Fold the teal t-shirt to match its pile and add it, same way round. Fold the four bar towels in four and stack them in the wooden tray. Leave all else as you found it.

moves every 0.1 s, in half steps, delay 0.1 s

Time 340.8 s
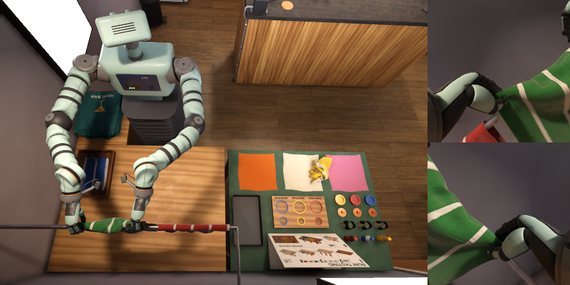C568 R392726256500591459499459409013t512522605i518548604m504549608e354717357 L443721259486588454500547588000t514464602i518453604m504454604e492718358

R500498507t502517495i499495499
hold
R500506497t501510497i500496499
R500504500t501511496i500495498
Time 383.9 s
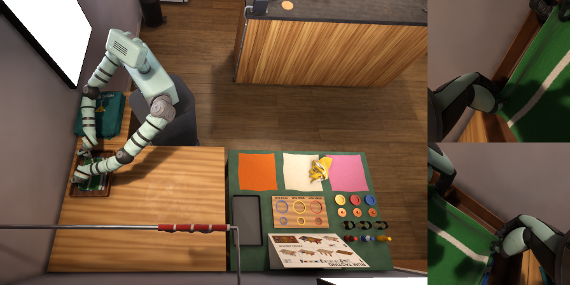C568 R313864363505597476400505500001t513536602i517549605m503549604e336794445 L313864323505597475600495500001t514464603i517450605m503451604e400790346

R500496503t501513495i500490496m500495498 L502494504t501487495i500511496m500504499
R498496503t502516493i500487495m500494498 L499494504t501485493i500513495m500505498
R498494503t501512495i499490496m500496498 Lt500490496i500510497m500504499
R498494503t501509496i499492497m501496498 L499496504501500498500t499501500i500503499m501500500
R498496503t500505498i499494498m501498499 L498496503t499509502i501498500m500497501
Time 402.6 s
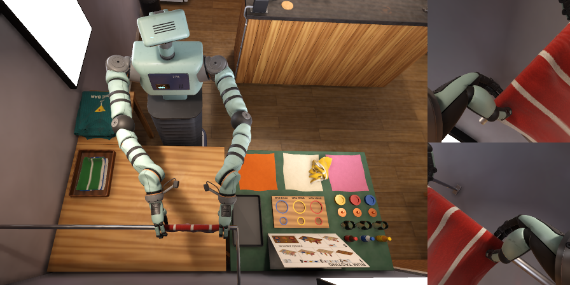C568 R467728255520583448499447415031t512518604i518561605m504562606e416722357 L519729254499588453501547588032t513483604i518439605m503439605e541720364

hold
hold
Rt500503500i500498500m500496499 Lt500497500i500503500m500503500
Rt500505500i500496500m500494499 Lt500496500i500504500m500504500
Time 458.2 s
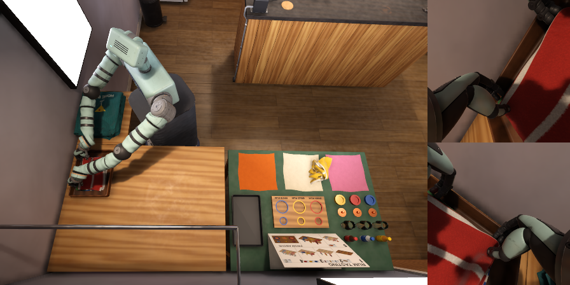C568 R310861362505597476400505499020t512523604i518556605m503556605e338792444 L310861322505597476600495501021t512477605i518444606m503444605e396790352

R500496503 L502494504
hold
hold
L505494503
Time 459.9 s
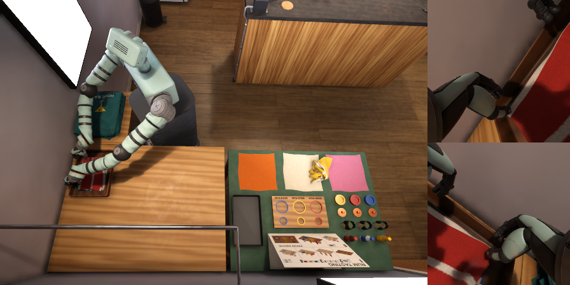C568 R308856363499597476400499499026t512520604i518559605m503559605e335789444 L307856322499597476600501501027t512480605i518441606m503441606e397788350

R509460501503500507500 L512460504503500507500e523476467
R513462502504500505500t500499500m500501500 L515462503504500505500t500501500i500499500m500499500e521474471
R515462503502502504500 L519462504504502505500
R518464503502500504500t500498500i500501500m500501500 L521464505t501502500i500499500m500498500
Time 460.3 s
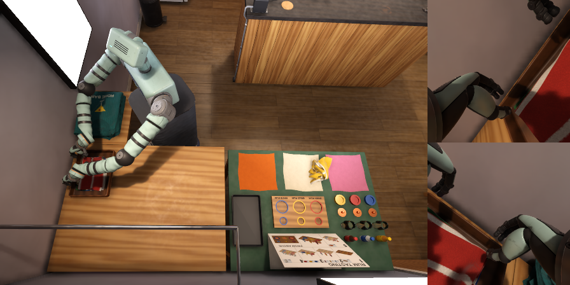C568 R309848363494597478400494499028t512519604i518560605m503560605e333786445 L309848322494597477600506501028t512481605i518440606m503440606e403783342

R520466502502500504500 L522466503503500502500
R522468503502500504500t500498500i500502500m500502500 L522468503504500505500t500502500i500498500
R522470503502500504500 L522470503502500504500
R522472503503500502500t501498500i500502500m500502500 L522470503503500502500t500502500m500498500
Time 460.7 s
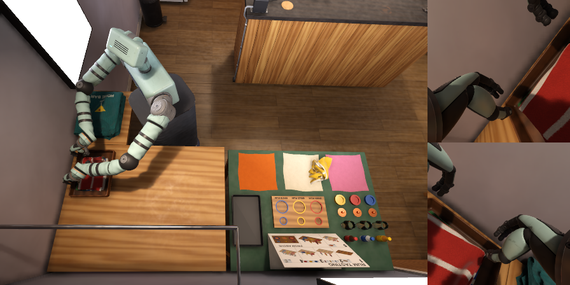C568 R314841363491597479400490499032t512517604i518562605m503562605e332783445 L314841322491597479600510500032t513483605i518438606m503439606e412778334

R525472503503500502500e504484491 L525470503503500502500i500499500
R528472502t500498500i500502500m500502500e504484488 L528472502i500499500
R529474504500500503500 L529474504500500503500t500502500i500498500m500499500
R532476503502500504500t500498500i500502500m500502500 L531476505502500504500m500498500
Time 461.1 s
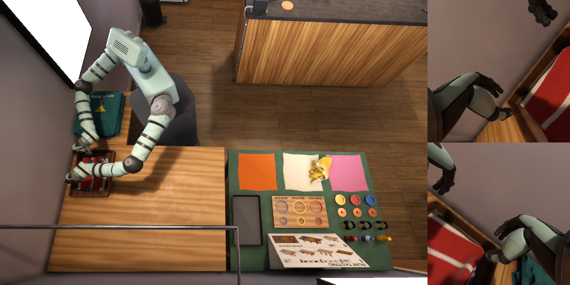C568 R319836363489598481401489499035t513516604i518563606m503563605e332780444 L319836322489597481599511501035t513484605i518437606m503437606e417775330

R532476503 L534476504503500502500t500502500i500498500
R532478503502502501500t500498500 L535478503502500501500
R528482502502502501500m500501500 L528482502502500501500
R519486504500500503500 L520488502502500501500t500501500
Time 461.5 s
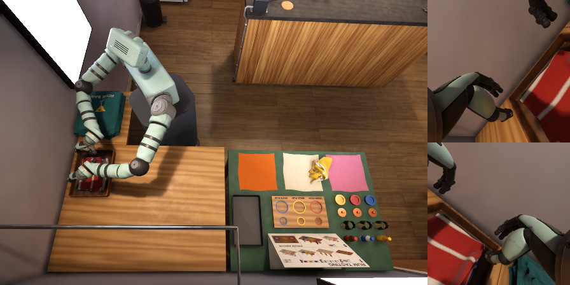C568 R326831363487598482401487500038t513514604i518565605m503565605e333779442 L326831322487597482599513501039t512486605i518435606m503435606e425772327

R510492503
L502496504
hold
hold
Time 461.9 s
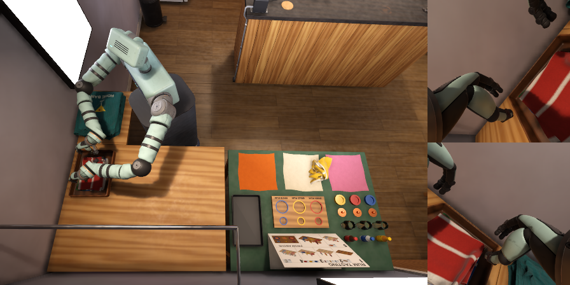C568 R328831363486597482401486500039t513513604i518565605m503566605e334778441 L328831322487598482599514501039t512487605i518435606m503435606e428771326

hold
hold
B499501503
B496503511
R502496504 B492505523
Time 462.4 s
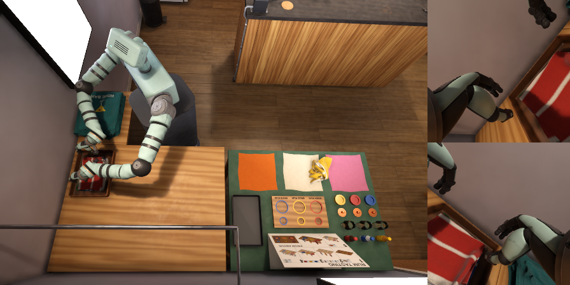C568 R328831362487597482401486499039t513513604i518565605m503566605e335778440 L329831321487598482599514501039t512487605i518435606m503435606e430771325

B489508535
B485510546
B481512555
B479514563
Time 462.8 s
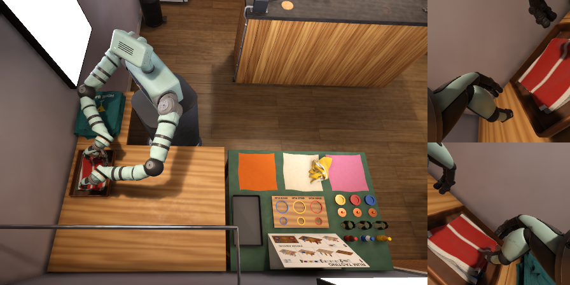C568 R343831353488597481402486489039t513513604i518565605m503566605e342778431 L347831312489598481598514511039t512487605i518435606m503435606e447771326

B477516569
B475516573
B474516575
R500496507500500500500 B474516575
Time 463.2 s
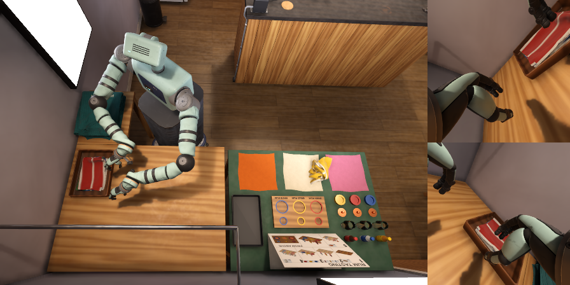C568 R378831338492597479406486469039t513513604i518565605m503566605e360778415 L391831299493598479594514531039t512487605i518435606m503435606e485771334

R498496506 L498494506 B475516574
B477515570
B479514564
B481513556
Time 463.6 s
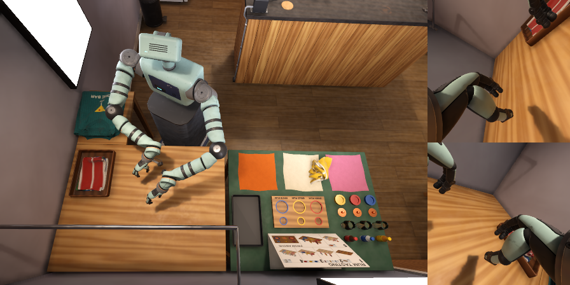C568 R418830332497597478415486449039t513513604i518565605m503566605e383778402 L439831297497597478585514551039t512487605i518435606m503435606e523771351

B484511547
B488508536
B492505524
B496503512
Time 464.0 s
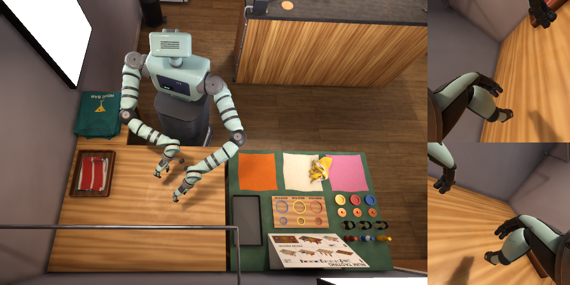C568 R445830332500597478424486437039t513513604i518565605m503566605e400778396 L471831300500597478576514563039t512487605i518435606m503435606e545771367

B499502504
B499506501
B498512501
B498518503
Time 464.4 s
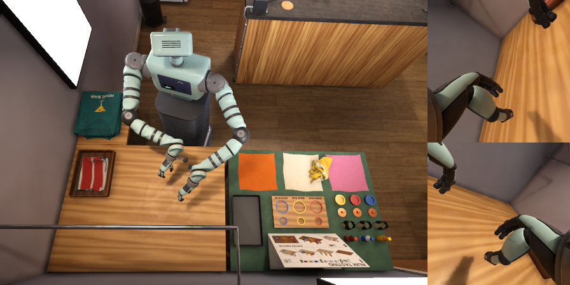C568 R449831332501598478425486435039t513513604i518565605m503566605e404778396 L476831301502598478575513565039t512487605i518435606m503435606e550771369

B497523505
B495529506
B494534506
B494539507
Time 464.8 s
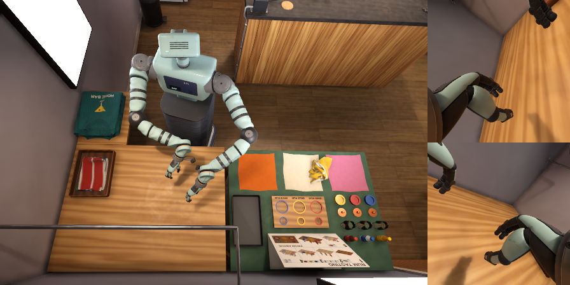C568 R464830331502597478426486434039t513513604i518565605m503566605e419778393 L491831300502598478573514566039t512487605i518435606m503435606e566771369

B493544509
B492549510
B492553511
B491557512
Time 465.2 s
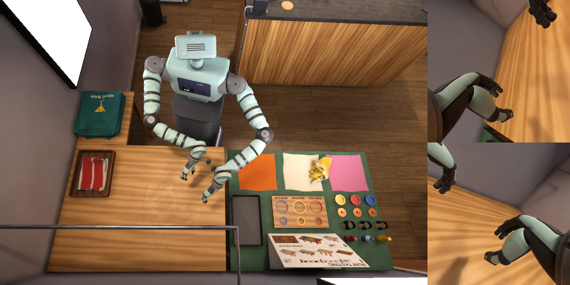C568 R484831329502597478428486432039t513513604i518565605m503566605e436778390 L512831299502598478572514568039t512487605i518435606m503435606e583771370

B490560512
B490563512
B490565513
B489567514
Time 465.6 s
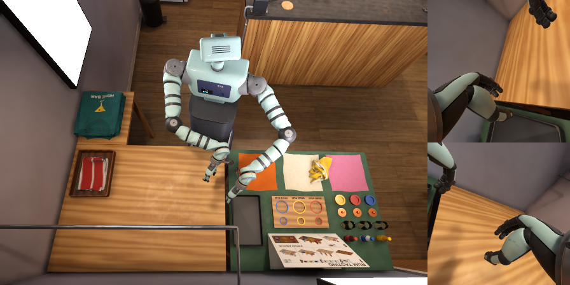C568 R516831327503597478430486429039t513513604i518565605m503566605e465778386 L545831298503598478569514571039t512487605i518435606m503435606e613771371

B488569514
B488571514
B489572515
B489571515
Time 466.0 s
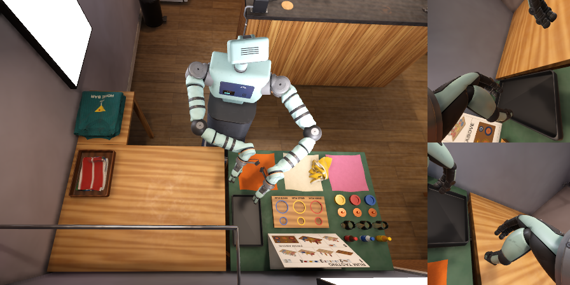C568 R558830326504597478434486426039t513513604i518565605m503566605e509778383 L588831299504598478566514574039t512487605i518435606m503435606e657771376

B488570514
B488570514
B489569514
B489567513
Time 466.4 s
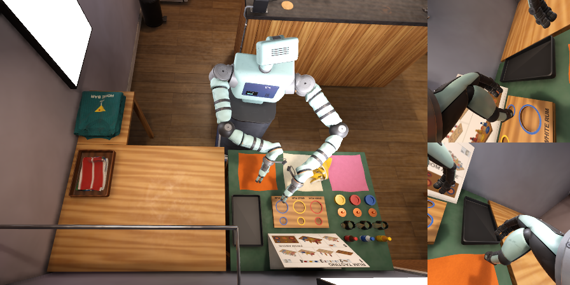C568 R596831327505597478437486423039t513513604i518565605m503566605e543778381 L627831301505598478562514577039t512487605i518435606m503435606e692771381

B489565513
B490563513
B491559512
B491556511
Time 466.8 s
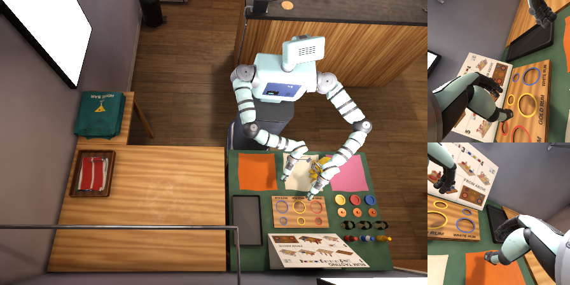C568 R626831329505597478440486421039t513513604i518565605m503566605e567778382 L659831304506598479560514579039t512487605i518435606m503435606e716771386

B492553510
B492548510
B493543509
B494538508
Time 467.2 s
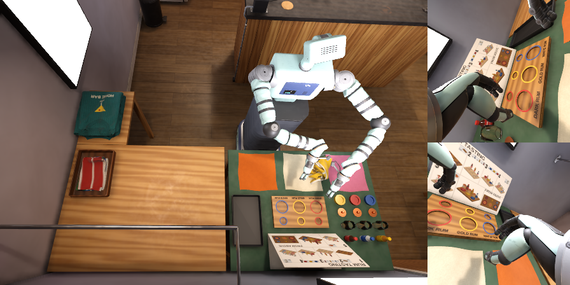C568 R654831332506598479443486419039t513513604i518565605m503566605e594778382 L687831308506598479557514581039t512487605i518435606m503435606e742771391

B495533507
B496528506
B496523504
B497517503
